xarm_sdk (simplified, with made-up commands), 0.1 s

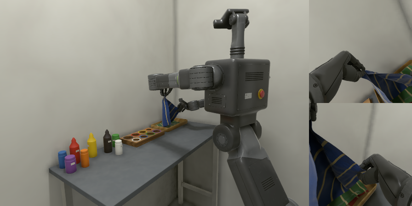R 639 -161 136, 71 16 -69, 64 -56 53, 0, tips 15 45 122, 20 56 125, 4 54 124, -13 51 122, -28 54 109. L 636 -34 279, 46 7 -88, -88 -12 -47, 0, tips 14 -40 124, 22 -51 126, 4 -49 124, -12 -50 121, -27 -49 109. Base. Camera -572 827 448, 84 -53 -16, -54 -84 -3
right.set_servo_cartesian([639.2, -160.5, 136.1, 142.5, -30.1, 69.8])
right.set_gripper_position(0)
right.move_thumb(14.6, 45.1, 121.6)
right.move_index(20.4, 56.4, 124.9)
right.move_middle(3.5, 54.0, 124.3)
right.move_ring(-12.8, 51.1, 121.8)
right.move_little(-27.7, 53.8, 109.2)
left.set_servo_cartesian([635.6, -33.8, 278.6, -152.2, 0.5, -81.8])
left.set_gripper_position(0)
left.move_thumb(14.2, -40.2, 123.7)
left.move_index(22.1, -51.0, 125.9)
left.move_middle(3.9, -49.0, 124.4)
left.move_ring(-11.9, -50.3, 120.5)
left.move_little(-27.2, -48.8, 109.4)
base.move(0.0, 0.0, 0.0)

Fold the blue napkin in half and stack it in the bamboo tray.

right.set_servo_cartesian([639.1, -160.2, 136.2, 142.5, -30.1, 69.8])
right.move_thumb(17.0, 53.6, 118.5)
right.move_index(20.3, 49.0, 122.2)
right.move_middle(3.8, 51.6, 123.3)
right.move_little(-27.7, 53.9, 109.2)
left.set_servo_cartesian([635.6, -33.5, 278.9, -152.2, 0.4, -81.8])
left.move_thumb(16.8, -56.2, 117.3)
left.move_index(20.0, -39.0, 121.2)
left.move_middle(4.2, -46.0, 123.0)
left.move_ring(-12.5, -50.5, 121.3)
left.move_little(-27.1, -49.5, 109.3)
base.move(0.0, 0.1, 0.0)
